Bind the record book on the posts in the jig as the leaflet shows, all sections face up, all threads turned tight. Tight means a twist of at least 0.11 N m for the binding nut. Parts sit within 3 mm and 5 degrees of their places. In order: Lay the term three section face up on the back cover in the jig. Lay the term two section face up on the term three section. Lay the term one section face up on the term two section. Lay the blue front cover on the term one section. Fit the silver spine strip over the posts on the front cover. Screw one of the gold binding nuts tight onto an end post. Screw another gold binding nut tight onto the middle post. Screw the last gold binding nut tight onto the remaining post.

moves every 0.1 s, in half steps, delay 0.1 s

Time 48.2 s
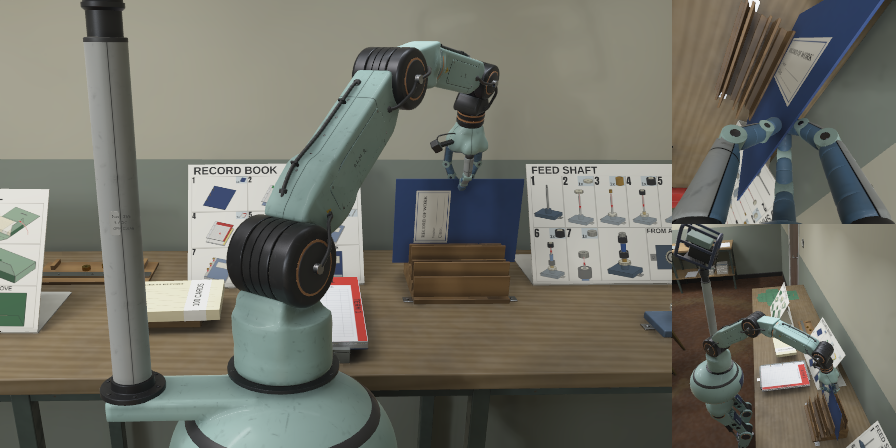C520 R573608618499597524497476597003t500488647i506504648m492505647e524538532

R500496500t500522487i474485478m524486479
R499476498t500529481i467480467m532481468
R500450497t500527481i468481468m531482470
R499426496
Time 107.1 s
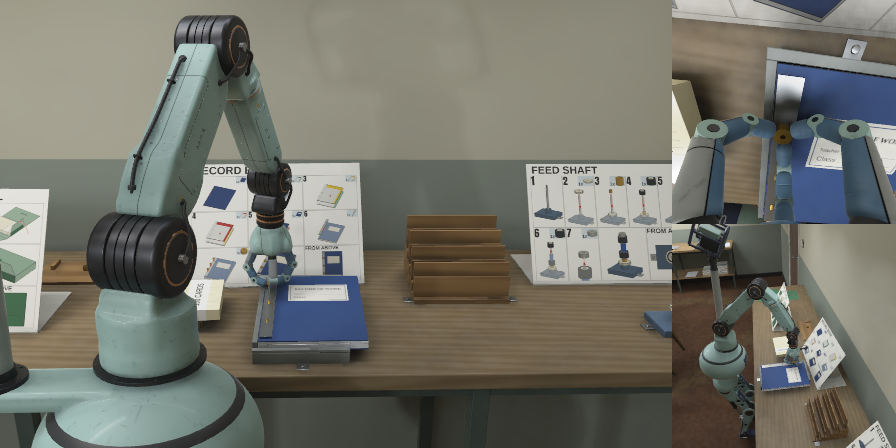C520 R466660583500600500594500465018t500482633i514508633m486508633e450526535

R500502500500560500500t500501499i499499499m501500499
R500502500500576500500t500506496i492496495m506496495
R500502500500576500500t500511493i485492490m511492490
R500502500500550500500t500514491i482491486m516489487
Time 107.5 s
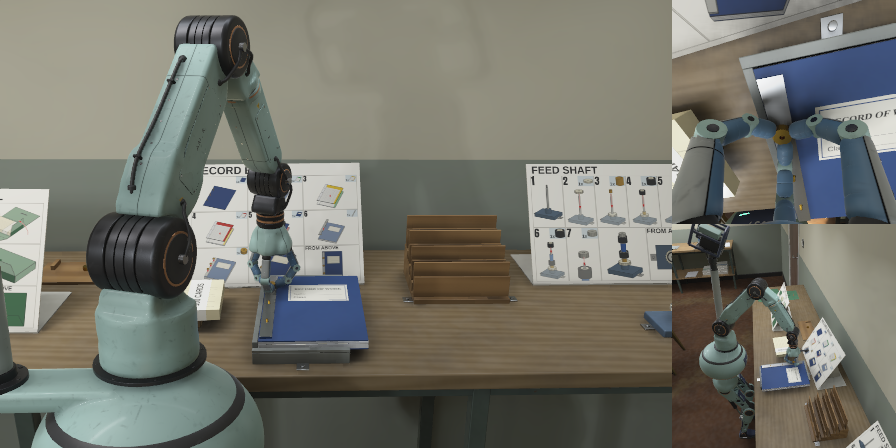C520 R466660583500600500573500432016t500482633i513507633m488508632e450526535

Rt500511493i485493489m513490490
Rt500512492i483494488m513489488
Rt500513492i482493487m514488487
R500500500500504500500
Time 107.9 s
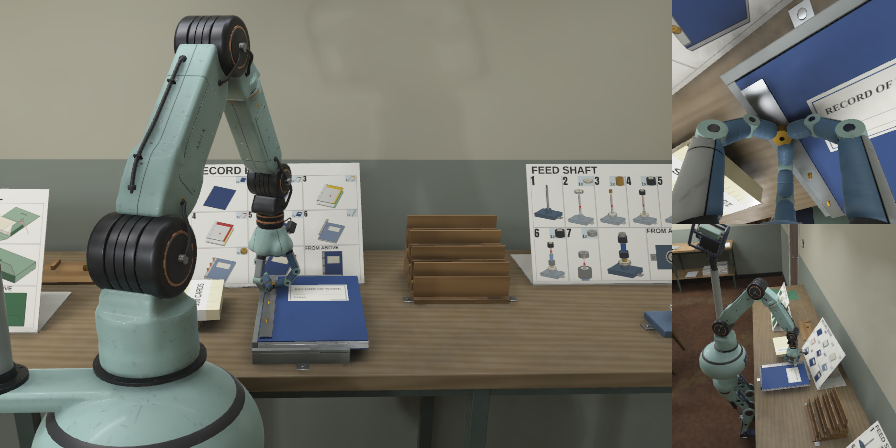C520 R466660583500600500556500417014t500483632i513505632m489509632e450526535

R500500500500522500500i482494487m514487487
R500500500500538500500
R500500500500530500500
hold
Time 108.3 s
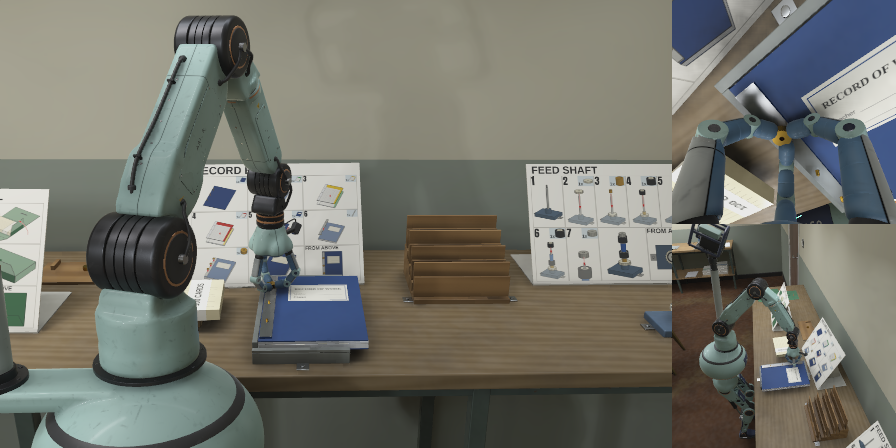C520 R466660583500600500541500409014t500483632i513504632m489510632e450526535

Ri481496487m513485487
hold
R500500500500506500500i480496487m512484487
R500500500500526500500
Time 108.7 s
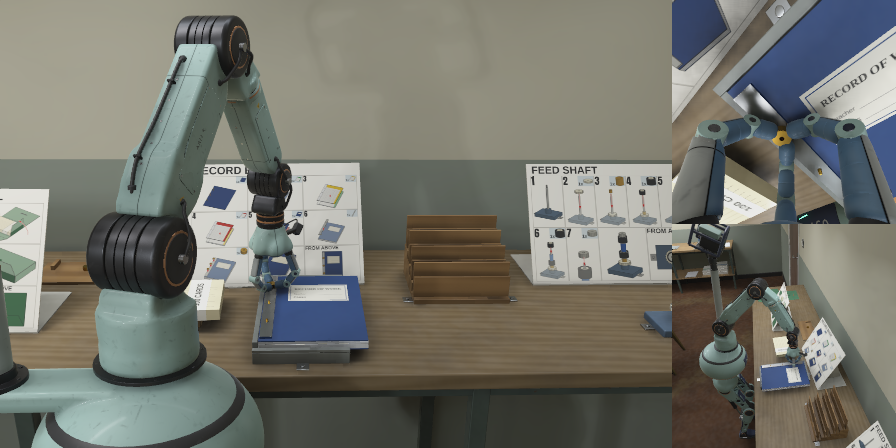C520 R466660583500600500539500408014t500483632i513504632m489510632e450526535

R500500500500544500500
R498500501500532500500i481497486m512483486
hold
hold
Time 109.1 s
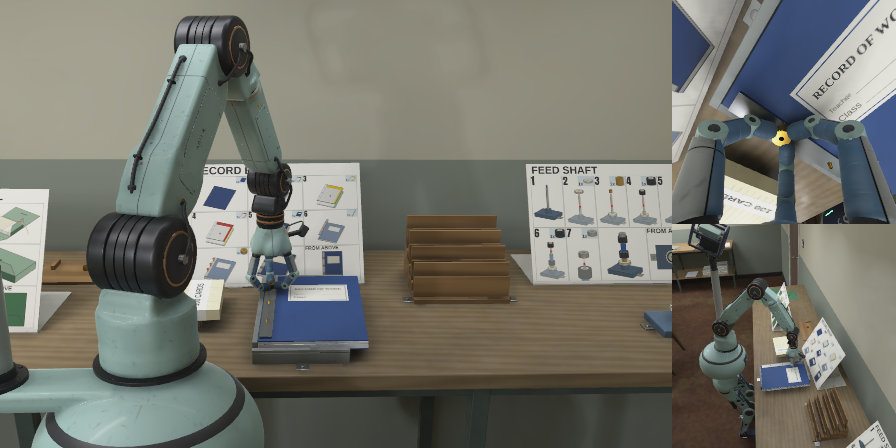C520 R466660583500600500519500402014t500483633i511506632m489510632e450526535

R500500500500502500500t500510494i487495491m511488490
R500498500t500503498i495498497m503495497
R500494500t500499500i501500500m499500500
R500490500t500497500i503501500m497502500
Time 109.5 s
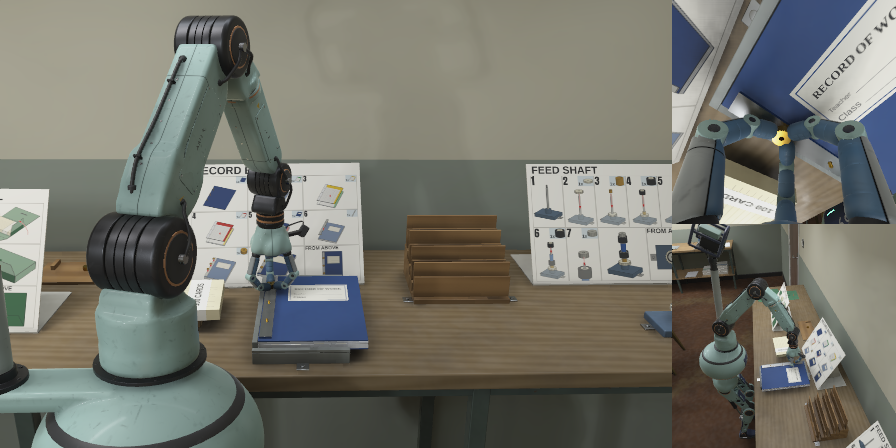C520 R466660583500600500518500402014t500483633i511506632m489510632e450526535

R500484500t500495500i505502500m495503500
R499482498500492500500t500484501i516509500m485507500
R499488498500454500500t500488500i513508500m486505500
R500496500502412499500t500493499
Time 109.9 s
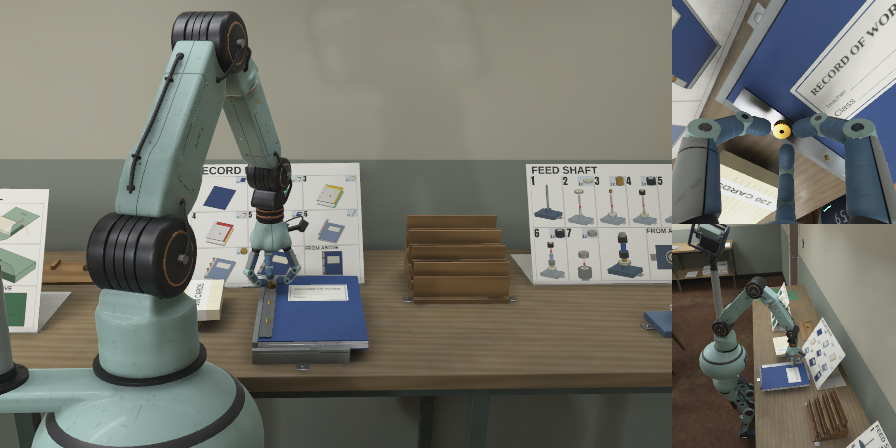C520 R466657583500600500524500403034t500472634i521511633m481514632e450525533

R501500502502392499500t500499499m496500500
R500498500500390500500
R500498500499390498500
R500500500500388500500
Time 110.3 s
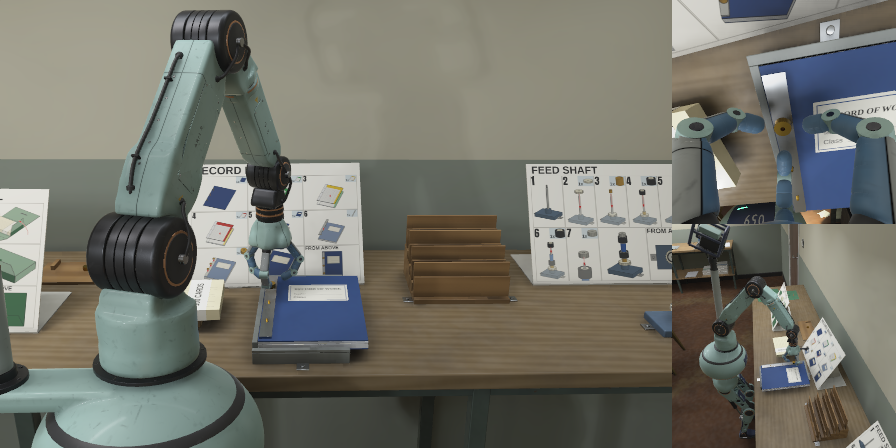C520 R466656583500600500586500448046t500468633i527515632m474516632e449524533

R500500500500390500500
R500498500500390500500
R500498500500388500500
R500500500500388500500
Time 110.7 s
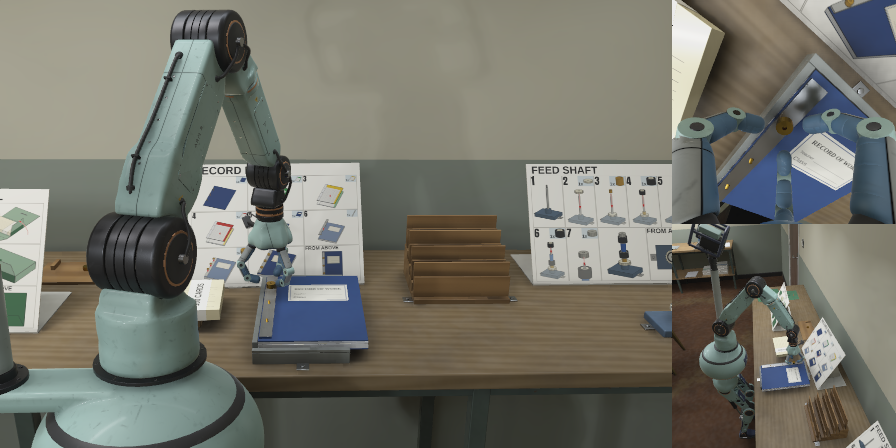C520 R466656583500600500596500529046t500468633i527515632m474515632e449524533

R500500500500390500500
R498496501500396500500
R490484503499428498500
R477472507499462498500
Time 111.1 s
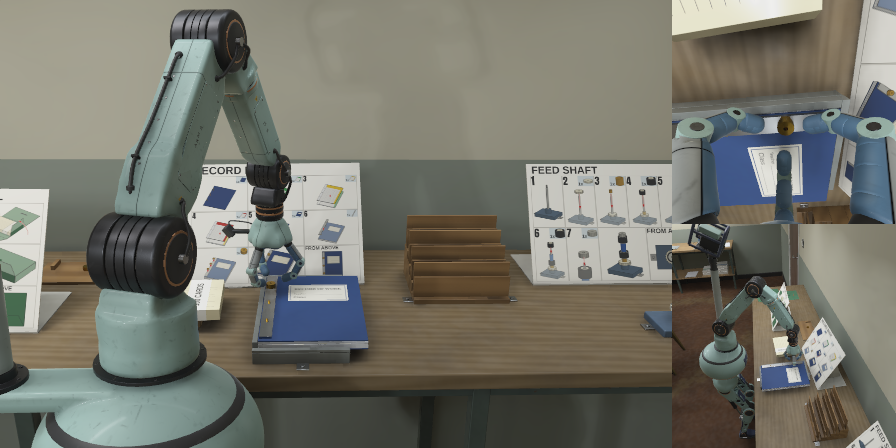C520 R466655583500600500548500588046t500468633i527515632m474515632e449524533

R449468514497472500500
R422468522497470500500
R404474526497468500500
R398482529497468500500
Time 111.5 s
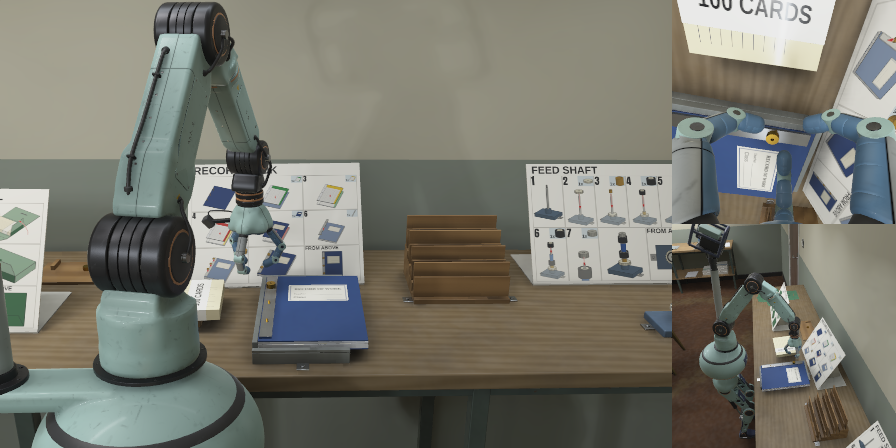C520 R453648586501600498526501596046t500468633i527515632m474515632e443521531

R395490531496468501500
R392494531496468501500
R395496531496468501500
R394498532497468503500
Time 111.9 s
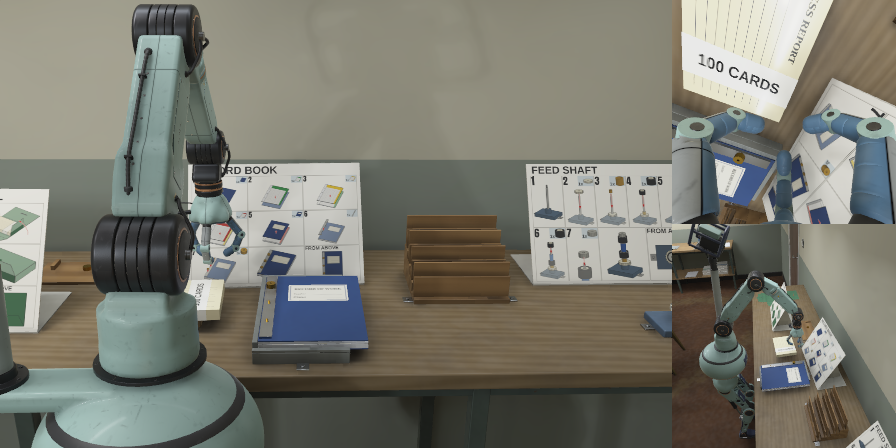C520 R431646592502600496502504600046t500468633i527515632m474515632e432522533

R396502535497468503500
R399504536497468503500
R399508539498468501500
R399512541500466503500
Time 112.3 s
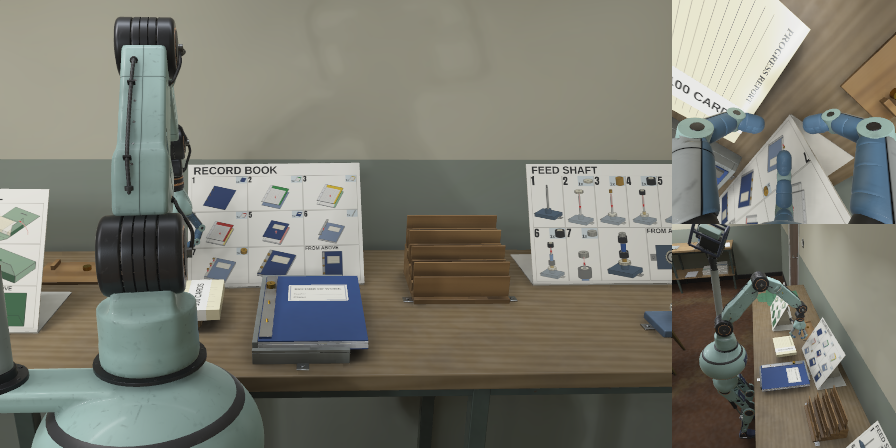C520 R408647600503600494478507597046t500468633i527515632m474515632e422527538

R402514542500466503500
R403514543500466503500
R404516545501468504500
R403520546501468504500
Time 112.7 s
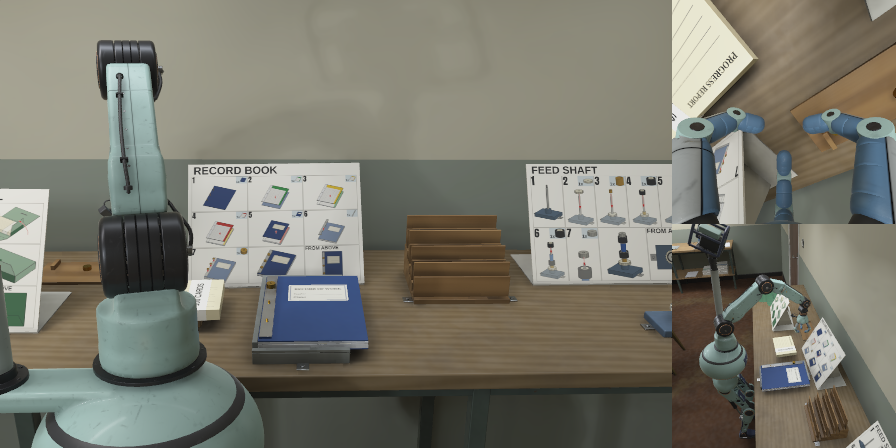C520 R386650609504600494454507588046t500468633i527515632m474515632e411537544

R405522546504468505500
R405522546505468503500
R405524546507466505500
R410528545507466505500
